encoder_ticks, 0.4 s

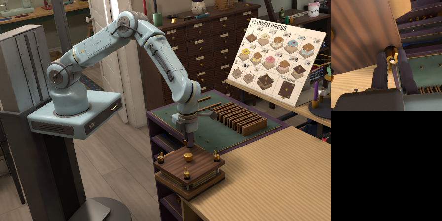R joints -3 56 -24 81 12 57 79, 655 -114 96, -1 0 -100, -83 55 0, 15. Torso joints 569. Base. Camera 1143 -1207 788, -42 80 -42, 90 42 -10
2013,2689,1770,2968,2182,2698,2944,15,569,0,0,2048

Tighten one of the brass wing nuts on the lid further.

1953,2715,1649,2977,2297,2737,3278,0,569,0,0,2048
